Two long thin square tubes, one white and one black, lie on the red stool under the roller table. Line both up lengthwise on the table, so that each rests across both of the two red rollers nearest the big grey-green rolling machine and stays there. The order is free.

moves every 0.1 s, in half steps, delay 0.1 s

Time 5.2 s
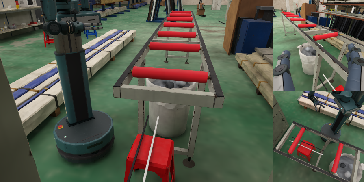C527 R447545527572507569569485429106t500437622i510562623m490562623e403487509

R499498502
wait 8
R502498501497500500500t500501500i500499500m500499500
R508494491483502502500t500509500i500491500m500491500
R515490481469504503500t500512500i500488500m500488500
R517488475463506504500t500511499i500489499m500489499
R517486475461506504500t500508499i500490499m500490499
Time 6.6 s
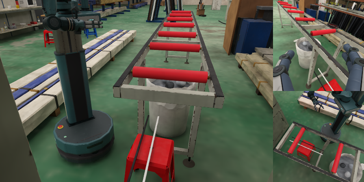C527 R450544524574518565568475431091t500446623i510552624m490552624e404483511

R519486474461506504500t500506500i500489496m500489496
R519486474462506503500t500506500i500488492m500488492
R520486472462506503500t500506498i500486487m500486487
R520486472461506504500t500507495i500489489m500489489
R519486474461506504500t500508492i500490494m500490494
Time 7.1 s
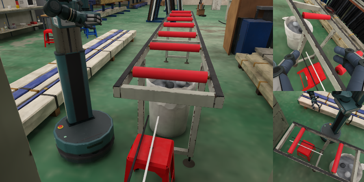C527 R455541516576541550565454440060t500457621i510532613m490532613e406471518

R521484474462506503500t500510489i500490498m500490498
R521484474462506503500t500511490i500495499m500495499
R521486471462506503500t500509494i500495500m500495500
R521486471462506503500t500506498
R521486471462508503500t500505500i500498500m500498500
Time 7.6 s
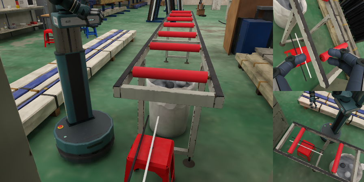C527 R461538508576558529564437456035t500472608i510522609m490522609e408462528

R521486471462508503500t500506500
R522484469460508501500
R522484466462510503500
R522486466462510503500t500501500
R524486468463510501500
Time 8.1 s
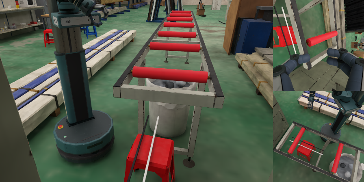C527 R467534498576565501563426476028t500478608i510521609m490521609e411457536

R521486471468510502500
R511490483480506502500
R502496494
hold
hold
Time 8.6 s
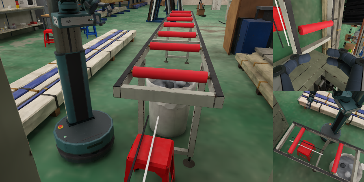C527 R471532493575564484563424487027t500479608i510521609m490521609e414455540

hold
hold
R497498503
R495496503
hold
hold
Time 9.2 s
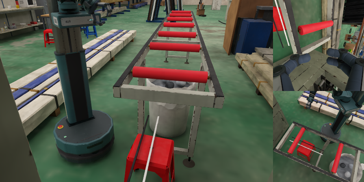C527 R471532493575564484563423487027t500479608i510521609m490521609e414455540

hold
R499500502
R499504502
R499512502e500514500
R497522500e499526502
R496532502e499536502
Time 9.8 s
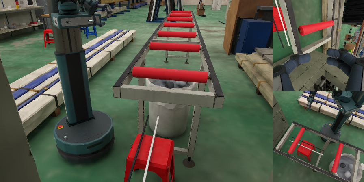C527 R471534493575564484563423487027t500479608i510521609m490521609e414456540

R496540502e500540500
R499548502e501546496
R499552502e503548493
R497550500e502546494
R497544500e501544498
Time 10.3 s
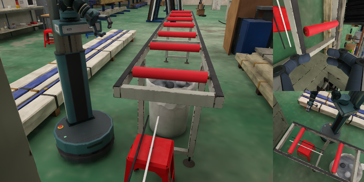C527 R471547493575564485563423487027t500479608i510521609m490521609e414468539

R497540503e500542500
R497538503e499540502
R497538500e500542500
R497542500e501544498
R499540502e500542500
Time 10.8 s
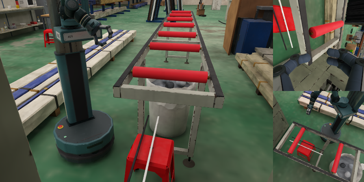C527 R471559493575564484563423487027t500479608i510521609m490521609e414481539

R499540502e500542500
R497540500e500542500
R497542500e500542500
R499542502e501542498
R499538502e500540500
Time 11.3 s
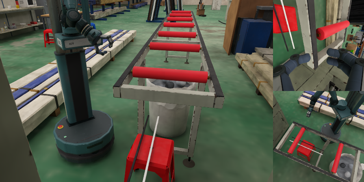C527 R471571493575564484563423487027t500479608i510521609m490521609e414493539

R497538503e500540500
R496538502e500540500
R497538500e500540500
R499540502e500542500
R499542502e500544500
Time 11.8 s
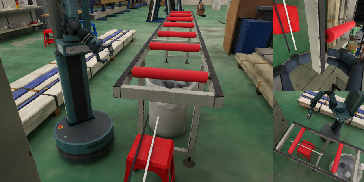C527 R471581493575564484563423487027t500479608i510521609m490521609e414503539

R497542500e500544500
R497540500e500542500
R499534502e500540503
R499526502e498536509
R497516500e498524506
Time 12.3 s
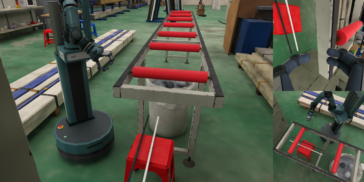C527 R471591493575564484563423487027t500479608i510521609m490521609e414512540

R497508500
hold
R499500502
hold
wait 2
R497502500
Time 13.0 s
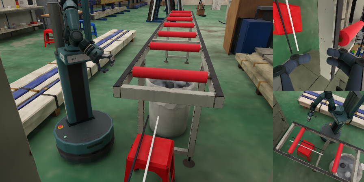C527 R471592493575564484563423487027t500479608i510521609m490521609e414516540

R497508500e500510500
R497516500e500518500
R499522502e499524502
R499528502e500530500
R499534502e500536500
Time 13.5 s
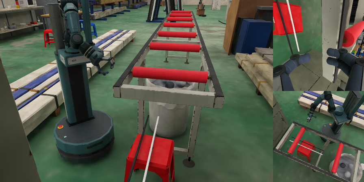C527 R471597493575564484563423487027t500479608i510521609m490521609e414521540

R499540502e501540498
R497546500e501544496
R497552500e502546494
R499548502e503546497
R499544502e501544498
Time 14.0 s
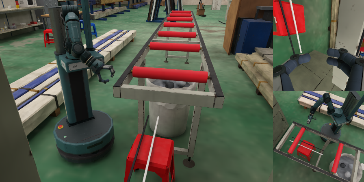C527 R471609493575564485563423487027t500479608i510521609m490521609e414530539

R497540503e500542500
R497540500e500542500
R497544500e501544498
R499544502e501544498
R499540502e500542500
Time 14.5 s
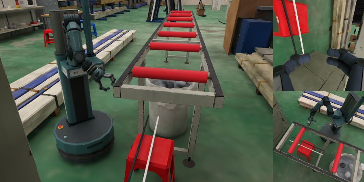C527 R471621493575564484563423487027t500479608i510521609m490521609e414542539

R499540502e500542500
R497540500e500542500
R497542500e501542498
R499540502e501542498
R499540502e500542500
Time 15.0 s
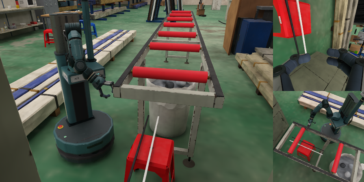C527 R471632493575564484563423487027t500479608i510521609m490521609e414553539

R499538502e499542502
R497542500e500544500
R497542500e500544500
R499544502e501544498
R500542500e501542498
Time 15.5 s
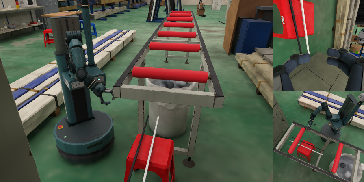C527 R471643493575564484563423487027t500479608i510521609m490521609e414564539

R500540500e500542500
R499542502e500542500
R497540500e500542500
R497538500e499542502
R499540502e499542502
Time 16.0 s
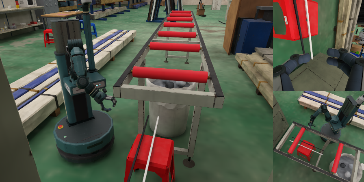C527 R471655493575564484563423487027t500479608i510521609m490521609e414576539

R499542502e501544498
R499542502e501542498
R499538502e500542500
R499542502e500542500
R498542499e500544500
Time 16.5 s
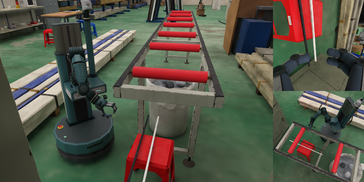C527 R471666493575564484563423487027t500479608i510521609m490521609e414587539

R498544499e501546498
R499542502e500544500
R499542502e500542500
R499542502e500542500
R499542502e500542500
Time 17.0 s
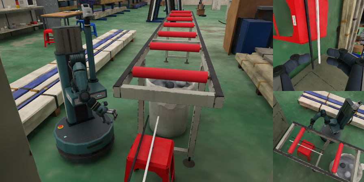C527 R471679493575564484563423487027t500479608i510521609m490521609e414601539

R499540502e500542500
R498536499e499540502
R498530499e498538506
R499524502e498534506
R499518502e499522504
